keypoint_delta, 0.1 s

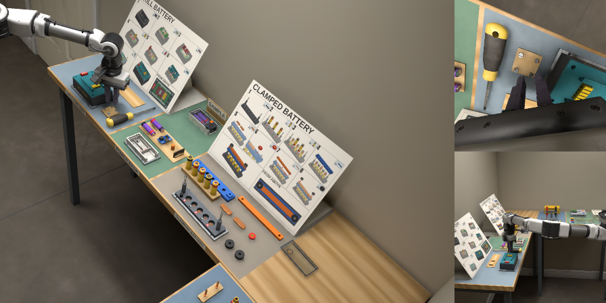R -233 1064 1298, 0 100 0, -96 0 27, 18. Base. Camera 1111, 12 69 72, 99 -17 0

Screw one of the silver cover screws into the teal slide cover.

R499515501 B500500500
